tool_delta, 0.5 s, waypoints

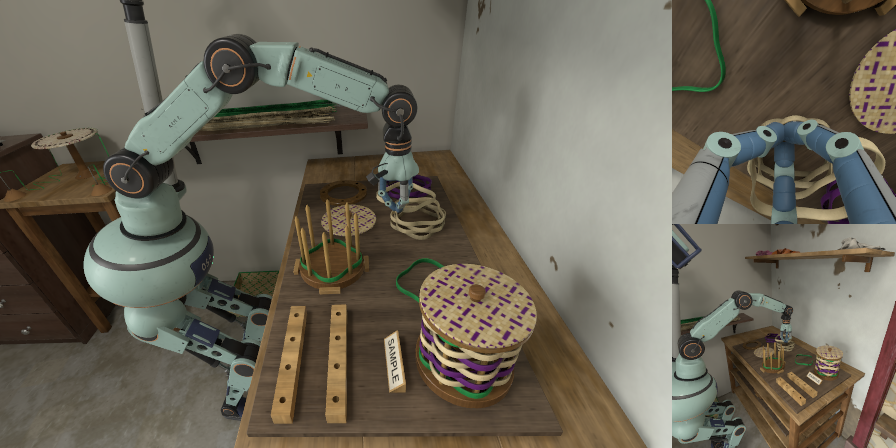R 120 450 721, 2 100 1, -21 0 98, 0, tips 0 -6 146, 6 3 146, -9 5 147. Base. Camera 591, -5 56 82, 100 9 0

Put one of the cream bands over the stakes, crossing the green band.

R637474426500497539500t500512494i486492490m516490490
